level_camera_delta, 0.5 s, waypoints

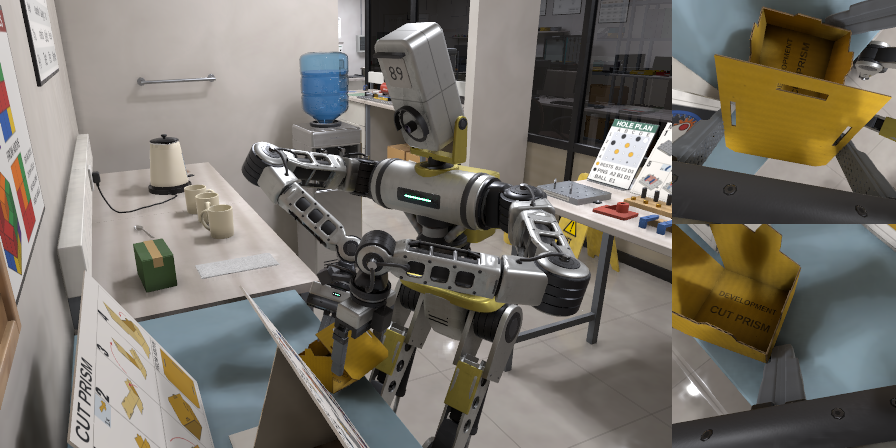R -45 596 938, -32 75 -58, -95 -27 17, 0. L 28 541 827, -14 98 12, 64 0 77, 107. Base. Camera 615, -1 33 94, 100 2 0

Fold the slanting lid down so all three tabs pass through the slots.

R504502502467527496500 L478495518479499475488 B500500500
